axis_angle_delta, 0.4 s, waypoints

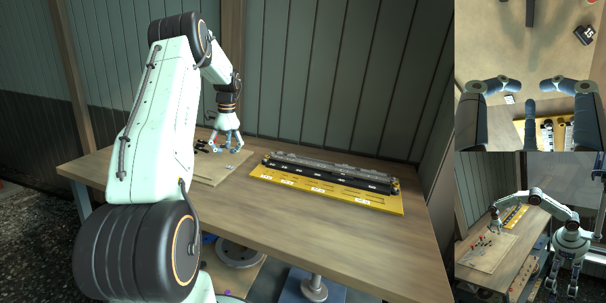R 158 -586 41, -1 0 -100, -65 -76 0, 33, tips 0 -25 133, 22 12 133, -21 12 133. Base. Camera -247 171 414, 43 -81 -40, -88 -47 0

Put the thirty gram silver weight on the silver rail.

position: 0.0 0.0 0.0; rotation: -0.18 -0.46 0.87 0.1; gripper: 3.4; thumb: 0.0 0.0 0.0; index: 0.0 0.0 0.0; middle: 0.0 0.0 0.0
base: 3.2 0.0 0.0
